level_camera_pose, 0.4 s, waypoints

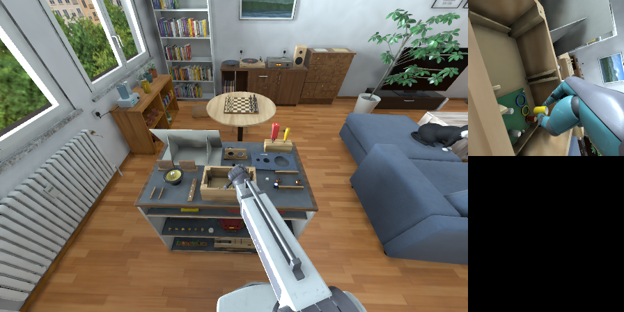R 49 783 639, 42 89 16, -36 0 93, 0, tips 16 36 121, 16 64 122, 7 32 70, -8 29 64, -17 31 56. Base. Camera 879, 0 69 73, 100 0 0
R512696410542589516464500593000t500500500i500500500m500500500r500500500l500500500 B500500500

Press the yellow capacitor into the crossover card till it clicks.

R512700410542589516464500593000t501512496i502488497r500500499l500499501
